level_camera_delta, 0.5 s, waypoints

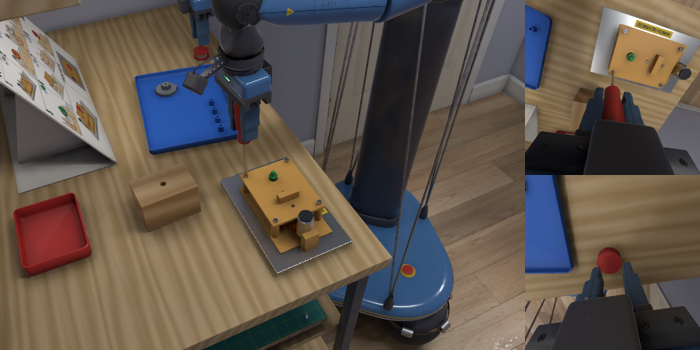R -156 668 1144, 0 100 0, -45 0 89, 30. L -30 548 646, 0 100 0, 53 0 -85, 27. Base. Camera 723, 0 72 70, 100 0 0

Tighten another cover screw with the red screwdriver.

R500500500500500500500 L500494500500420501474 B500500500
